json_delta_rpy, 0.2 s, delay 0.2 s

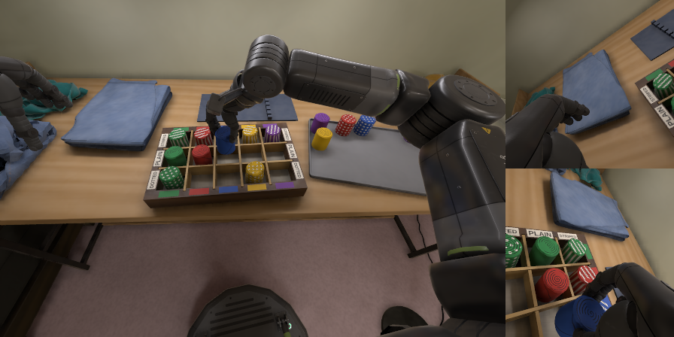R 534 -26 126, 0 -1 -100, 77 64 0, 35, tips 15 22 124, 24 71 126, 7 72 125, -10 41 65, -22 39 59. L 497 285 237, 0 0 -100, -100 0 0, 96, tips 15 12 123, 21 -106 124, 4 -106 125, -13 -107 122, -28 -104 102. Base. Head -11 43. Camera 155 -15 467, 59 -14 -79, -19 -98 3

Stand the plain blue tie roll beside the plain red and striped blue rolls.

{"right": {"position": {"x": -2.4, "y": -0.5, "z": -19.2}, "grip": 0.34}}
